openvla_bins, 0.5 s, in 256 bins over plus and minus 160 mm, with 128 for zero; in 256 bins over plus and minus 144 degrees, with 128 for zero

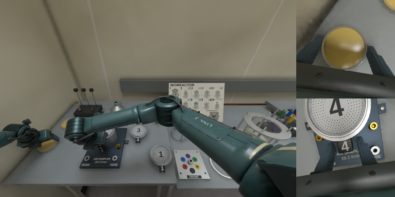R -230 214 528, -1 55 83, 100 0 1, 42. L -568 246 618, -18 53 83, 90 -24 35, 86. Base. Camera 572, 0 -83 -56

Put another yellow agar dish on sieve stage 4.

134 107 111 128 128 128 105 137 107 114 128 128 128 191 128 128 128
